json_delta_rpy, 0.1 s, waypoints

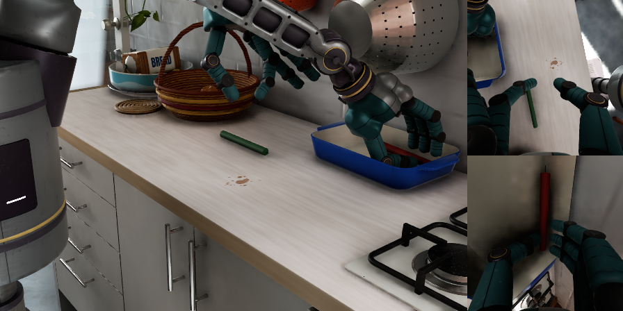R 445 859 45, 21 67 -71, 9 72 69, 20, tips 0 -24 230, 37 25 235, 0 24 234, -37 24 235. L 174 576 185, 43 -15 -89, -21 -98 6, 41, tips 0 36 232, 37 -164 207, 0 -33 235, -37 -164 207. Camera 1170 -222 501, -74 57 -35, 61 79 0

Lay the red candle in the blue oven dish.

{"right": {"position": {"x": 1.4, "y": 1.5, "z": 2.0}, "rotation": {"roll": -0.5, "pitch": -0.6, "yaw": 0.2}, "grip": 0.17, "thumb": {"thumb_x": 0.0, "thumb_y": -11.0, "thumb_z": 2.0}, "index": {"index_x": 0.0, "index_y": 4.8, "index_z": 0.0}, "middle": {"middle_x": 0.0, "middle_y": 4.0, "middle_z": 0.0}, "ring": {"ring_x": 0.0, "ring_y": 5.0, "ring_z": 0.0}}, "left": {"position": {"x": 0.6, "y": 0.0, "z": -0.2}, "thumb": {"thumb_x": 0.0, "thumb_y": -0.4, "thumb_z": -0.1}, "index": {"index_x": 0.0, "index_y": 0.0, "index_z": 0.1}, "middle": {"middle_x": 0.0, "middle_y": 0.7, "middle_z": 0.0}, "ring": {"ring_x": 0.0, "ring_y": 0.0, "ring_z": 0.1}}}
